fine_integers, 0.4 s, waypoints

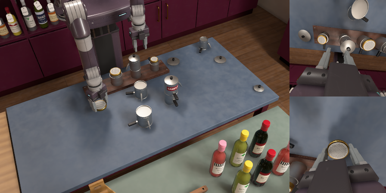R 445 -210 877, 1 0 -100, 41 -91 1, 68. L 290 100 1022, 1 -1 -100, -7 -100 1, 45. Base. Camera 1462 -378 1972, -64 26 -73, 43 90 -5
44547,-21013,87701,30677,6625,160,6844,28970,10022,102212,31320,-1155,127,4498,0,0,0

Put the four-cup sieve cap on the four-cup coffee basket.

37407,-18676,95154,30830,5878,78,5895,28382,15526,101516,31344,1480,90,6299,-2,-2,0
